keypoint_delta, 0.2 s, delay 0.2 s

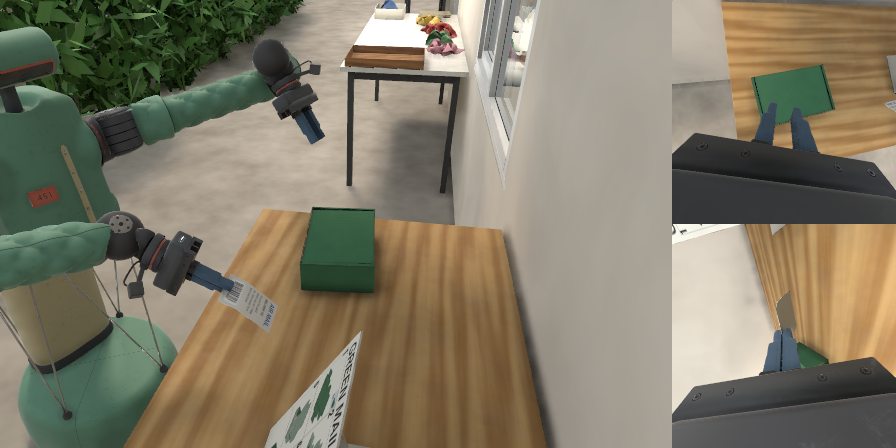R -205 582 710, 88 47 -11, -47 88 6, 0. L -49 454 1123, 50 81 -31, -49 -3 -87, 21. Base. Camera 753, 0 53 85, 100 0 0

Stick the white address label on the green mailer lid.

R552494589497506503501498502 L500500500 B500500500
